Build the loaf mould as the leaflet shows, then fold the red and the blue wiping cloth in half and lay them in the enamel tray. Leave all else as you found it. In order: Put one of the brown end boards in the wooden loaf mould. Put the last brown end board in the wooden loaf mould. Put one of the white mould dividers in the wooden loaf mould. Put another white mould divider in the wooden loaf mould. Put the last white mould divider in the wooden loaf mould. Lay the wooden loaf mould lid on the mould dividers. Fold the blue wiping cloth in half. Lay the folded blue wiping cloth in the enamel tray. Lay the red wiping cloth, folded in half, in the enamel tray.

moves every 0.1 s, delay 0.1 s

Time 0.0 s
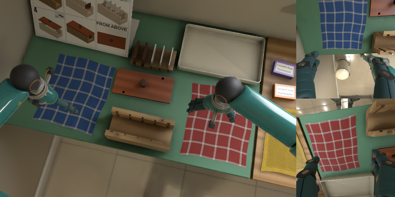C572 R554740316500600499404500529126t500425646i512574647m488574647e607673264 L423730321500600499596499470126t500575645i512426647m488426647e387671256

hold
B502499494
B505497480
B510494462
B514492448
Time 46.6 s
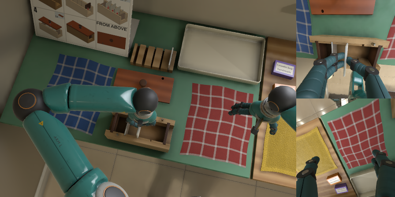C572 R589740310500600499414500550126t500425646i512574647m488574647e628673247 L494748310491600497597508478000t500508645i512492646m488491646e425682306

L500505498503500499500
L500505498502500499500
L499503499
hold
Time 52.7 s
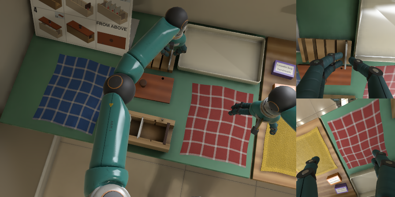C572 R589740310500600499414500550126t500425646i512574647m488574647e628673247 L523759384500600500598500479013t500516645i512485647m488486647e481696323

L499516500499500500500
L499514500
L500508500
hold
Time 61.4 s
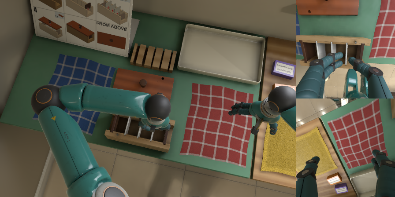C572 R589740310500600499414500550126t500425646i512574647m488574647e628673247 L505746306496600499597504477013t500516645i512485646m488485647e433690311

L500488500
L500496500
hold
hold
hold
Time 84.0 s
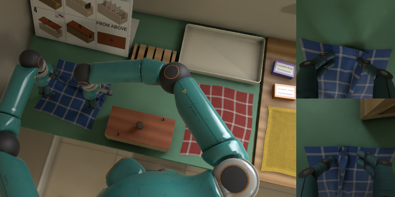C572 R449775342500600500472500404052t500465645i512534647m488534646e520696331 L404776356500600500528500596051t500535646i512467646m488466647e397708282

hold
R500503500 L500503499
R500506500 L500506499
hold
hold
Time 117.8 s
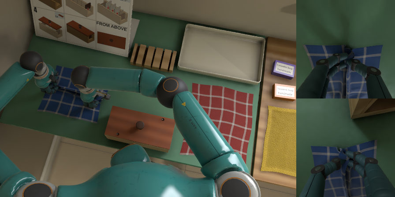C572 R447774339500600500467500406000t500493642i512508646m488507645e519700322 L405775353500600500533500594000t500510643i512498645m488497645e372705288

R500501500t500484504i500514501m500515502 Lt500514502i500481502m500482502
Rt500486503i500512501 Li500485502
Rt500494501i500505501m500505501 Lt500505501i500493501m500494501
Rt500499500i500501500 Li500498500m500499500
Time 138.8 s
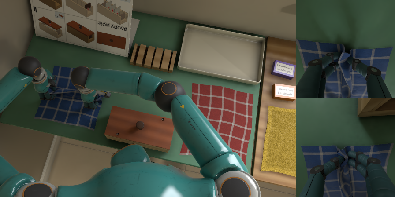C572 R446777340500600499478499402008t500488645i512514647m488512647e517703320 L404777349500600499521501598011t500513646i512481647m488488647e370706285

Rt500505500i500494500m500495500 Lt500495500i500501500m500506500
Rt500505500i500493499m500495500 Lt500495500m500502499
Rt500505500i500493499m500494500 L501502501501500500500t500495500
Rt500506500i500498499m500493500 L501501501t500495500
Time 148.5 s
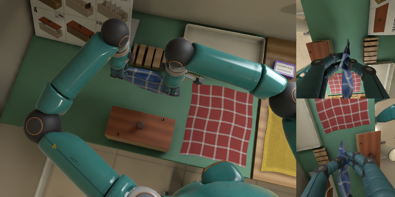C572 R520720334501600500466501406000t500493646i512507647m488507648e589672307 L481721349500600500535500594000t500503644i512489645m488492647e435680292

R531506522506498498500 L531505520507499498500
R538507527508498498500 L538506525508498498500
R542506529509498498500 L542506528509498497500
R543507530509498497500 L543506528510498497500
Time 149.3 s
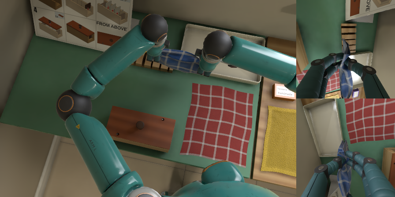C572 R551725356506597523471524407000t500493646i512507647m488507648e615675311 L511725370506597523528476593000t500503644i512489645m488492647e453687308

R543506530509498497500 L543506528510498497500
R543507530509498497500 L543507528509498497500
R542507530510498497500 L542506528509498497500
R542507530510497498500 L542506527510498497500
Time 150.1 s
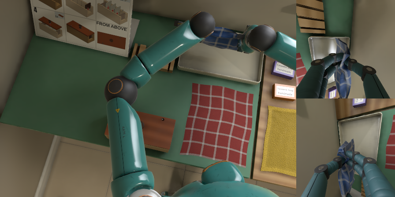C572 R588731384511587549481550416000t500493646i512506647m488507648e640678308 L548732395511586549519450584000t500503644i512489645m488492647e485692319

R529513539510499498500 L525514539510499498500
R521516540511500497500 L517517538511500498500
R511520532509500497500 L508521527508500498500
R505523520506500499500 L502524514504500499500
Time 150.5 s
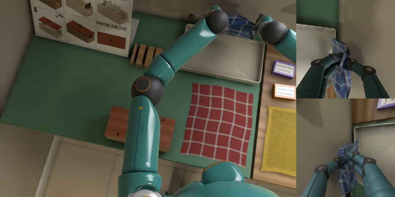C572 R601736400513578561484562423000t500493646i512506647m488507648e641684307 L560737411513578562516437576000t500503644i512489645m488492647e502694320

R500523505 L498524501
R498524493499500500500e501508499 L498524491499500500500
R496524486497500500500 L496524486497500500500
R496523483495500501500 L496523484495500501500
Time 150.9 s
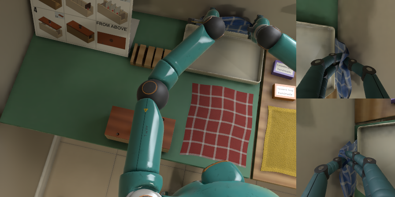C572 R602747404513576564485565426000t500493646i512506647m488507648e639690308 L561747413513576564516435574000t500503644i512489645m488492647e504699319

R496524481493500502500 L495522481493500502500
R496523480492500502500 L495522480491500502500
R495522479490500502500 L495522480490500502500
R496521479489500502500 L496521480489500502500
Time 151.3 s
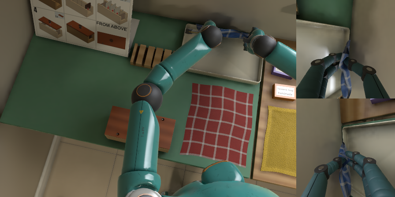C572 R600757396512582557483558420000t500493646i512506647m488507648e641693307 L559757405512582556517443580000t500503644i512489645m488492647e500704318

R495520479487500503500 L496520480487500503500
R495520479485500504500 L496520479485500503500
R495520478484500504500 L496520479484500503500
R496519479484500503500 L496519480484500503500
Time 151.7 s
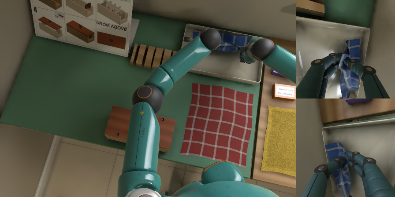C572 R598766386508591540481541411000t500493646i512506647m488507648e640696306 L557767395508592539519460590000t500503644i512489645m488492647e501706318

R496516484487500503500 L497515485488500503500
R497511489491500502500 L498510490492500502500
R499506494 L499505494495500501500
hold
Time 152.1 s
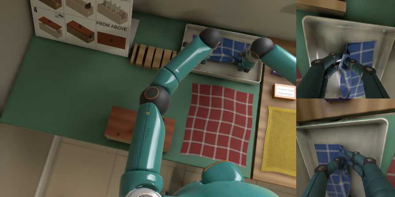C572 R596773378504598522480522405000t500493646i512506647m488507648e637699307 L555773388505597522520477595000t500503644i512489645m488492647e506706317

hold
hold
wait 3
L500500501
hold
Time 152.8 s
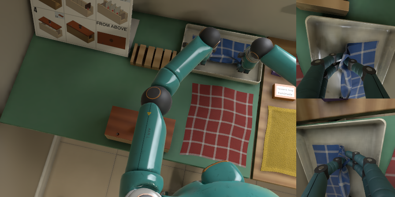C572 R597773378504598521480521404000t500493646i512506647m488507648e637700307 L555774387505598520520479596000t500503644i512489645m488492647e507706317

hold
hold
R500500499t500517491i500488494m500485493 L499500499t500489494i500506498m500512495
R499500497t500506496i500497497m500495496 L499500497t500499497i500501499m500504497
R499499495t500494499i500506499m500505498 L499499495t500510500i500496501m500496499
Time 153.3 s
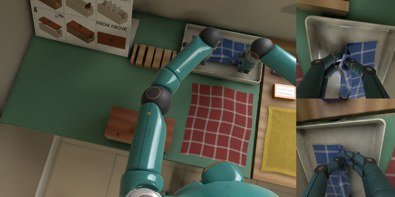C572 R597773378504598521480522404000t500493646i512507647m488507648e637700307 L555774387505598520520479596000t500503644i512489645m488492647e507706317

R498497492t500489500i500509500m500509499 L499497492t500514501i500494502m500492500
R498494490t500488500i500510500m500510499 L498494491t500514502m500491501
R498492490t500493500i500506500m500506500 L497491490t500507501m500495501
R498489490t500498500i500502500m500502500 L497489490
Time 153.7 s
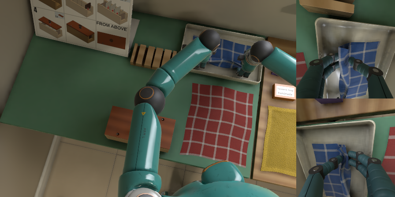C572 R596772374505598521480522404015t500483645i512515646m488515646e640699306 L554772384505598520520479596015t500517645i512485647m488485647e502707317

R497486490t500496500i500505500m500504500 L497487489500500500500t500504500i500496500m500496500
R497481487499500500500t500488500i500513500m500512500 L497481487t500512500i500487500m500487500
R496477484498500501500t500487500i500513500m500513500e510484498 L497477484499500500500t500513500i500487500m500487500
R497477483493500502500 L497477483494500501500m500490500
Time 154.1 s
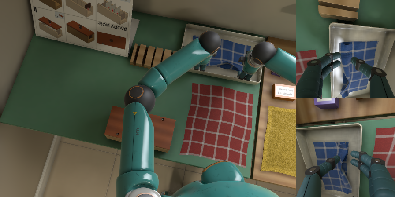C572 R595765369504598521480521404031t500475645i512523646m488523646e644696305 L553765379504598521520479596030t500524645i512477647m488477647e495706318

R497481484488500502500t500498500i500503500m500503500 L497481483488500503500t500502500i500498500m500497500
R497487481486500503500t500495500i500506500m500506500 L497486481486500503500t500506500i500494500m500494500
R496491476488500503500 L497491476487500503500t500505500
R498498465493500501500 L496498465492500502500
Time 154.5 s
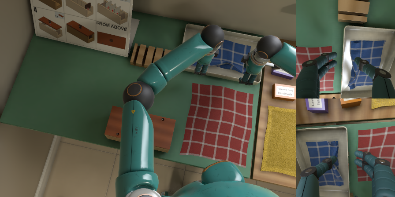C572 R593757361501600505480505402046t500468646i512531646m488531646e645691305 L552757370501600505520495598045t500532645i512470647m488469647e494702318

R499505455497500500500t500498500 L496504455e474517494
R500508451 L496508450
R500509450 L497509450
R499509451e521501487 L496509451
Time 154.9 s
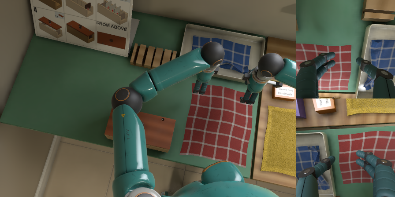C572 R593759341501600501480501402051t500465645i512534646m488534646e654692301 L550759350500600501521499598051t500535645i512466647m488466647e485707316

R499510451 L496510451
R499509453 L497509454
R500508458 L497507458e487502496
R500506468 L498505468e490497498
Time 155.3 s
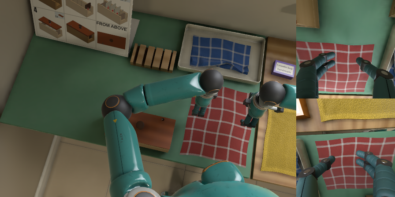C572 R593763320500600501480501402051t500465645i512534646m488534646e662693296 L549763330500600501520499598051t500535645i512466647m488466647e477713312

R500504479 L498504479e494500498
R500502490 L499503489
R500501497
hold
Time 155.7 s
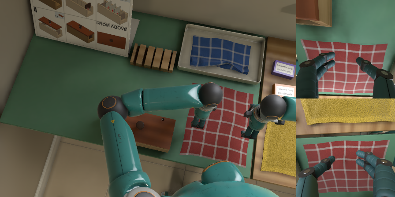C572 R593764312500600500480501402052t500465645i512534646m488534646e665694294 L548764322500600500520500598051t500535645i512466647m488466647e474713311

hold
hold
R498498513501500500500
R496496528503500500500
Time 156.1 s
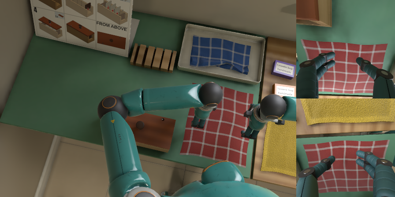C572 R593764313500600500480500402052t500465645i512534646m488534646e665694294 L548764322500600500520500598051t500535645i512466647m488466647e474713312

R494495541505500499500
R492494549506500499500
R492493552506500499500
R492493553506500499500
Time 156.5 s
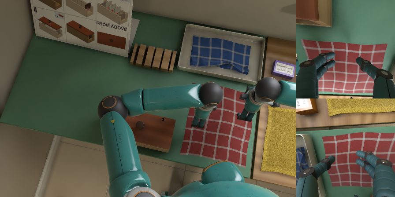C572 R590762332501600507480507402052t500465645i512534646m488534646e659693298 L548764322500600500520500598051t500535645i512466647m488466647e474713312

R492492553507500499500
R492492553507500498500
R493493553507500498500
R493494553507500499500e471495512
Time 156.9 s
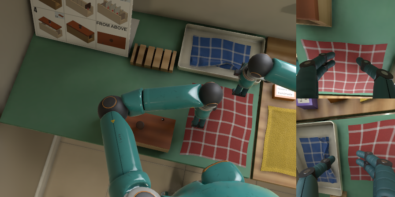C572 R586759355504599516480516403052t500465645i512534646m488534646e648692304 L548764322500600500520500598051t500535645i512466647m488466647e474713312

R494495553509500499500e470495511
R496496553511500498500
R498500553513499497500
R500504550514500497500
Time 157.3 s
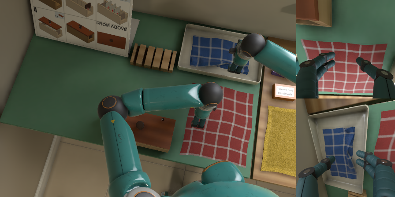C572 R584757379506596529480529406052t500465645i512534646m488534646e635691309 L548764322500600500520500598051t500535645i512466647m488466647e474713311

R500513538510500498500
R500521524505500499500
R500528510500500500500
R499529499497500501500
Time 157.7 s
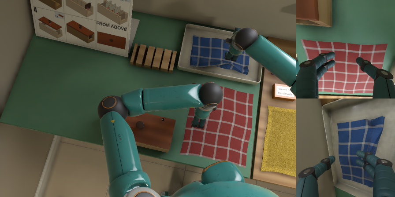C572 R584763393508592539481540410052t500465645i512534646m488534646e623695310 L548764322500600500520500598051t500535645i512466647m488466647e474713311

R497522490493500502500
R496513485491500502500
R497507483491500502500
R497504483492500502500
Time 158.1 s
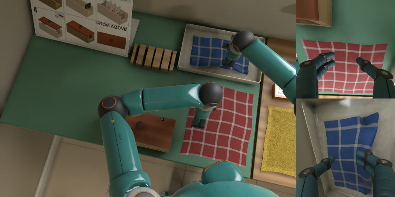C572 R583771388506596529481529406052t500465645i512534646m488534646e618700309 L548764322500600500521500598051t500535645i512466647m488466647e474713311

R497499484492500502500
R497494485492500501500
R498485488494500501500
R500476489495500501500
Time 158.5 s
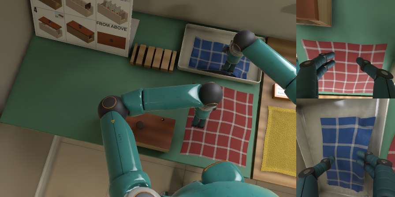C572 R582771382504598519480519404052t500465645i512534646m488534646e620700309 L548764322500600500520500598051t500535645i512466647m488466647e474713311

R504471484495500501500e519482502
R507473476494500501500
R509484463495500501500
R509497452496500501500
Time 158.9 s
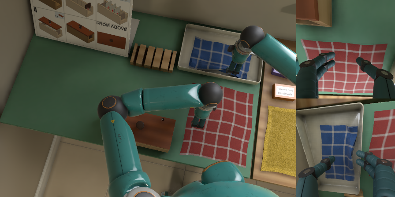C572 R583759373502599511480511403052t500465645i512534646m488534646e628693310 L548764322500600500520500598051t500535645i512466647m488466647e474713311

R509505447496500501500
R508508446497500501500
R508509446497500501500e534503485
R509508446496500501500
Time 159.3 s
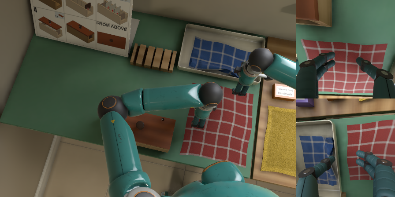C572 R587760353501600507480507402052t500465645i512534646m488534646e646695304 L548764322500600500520500598051t500535645i512466647m488466647e474713311

R509508446
R508509447497500500500
R507508449496500500500
R507506454
